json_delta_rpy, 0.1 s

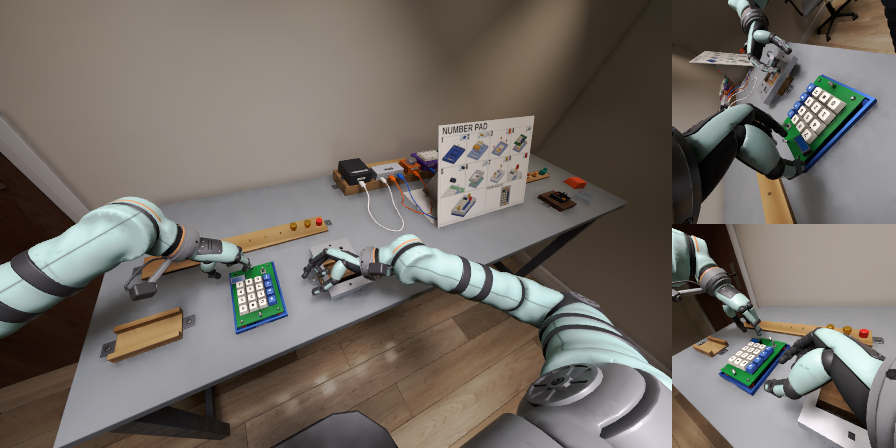R 405 -118 72, -14 81 -57, 99 17 0, 18, tips 13 18 105, 13 61 106, 5 37 62. L 495 31 61, 13 0 -99, 3 100 1, 26, tips 12 -12 104, 13 -66 105, 5 -36 62. Base. Camera 176 -37 489, 62 -33 -71, -40 -91 8

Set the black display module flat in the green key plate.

{"right": {"grip": 0.23}, "left": {"position": {"x": -2.5, "y": -2.3, "z": -3.3}, "rotation": {"roll": -0.2, "pitch": -3.0, "yaw": 0.2}, "grip": 0.33}}
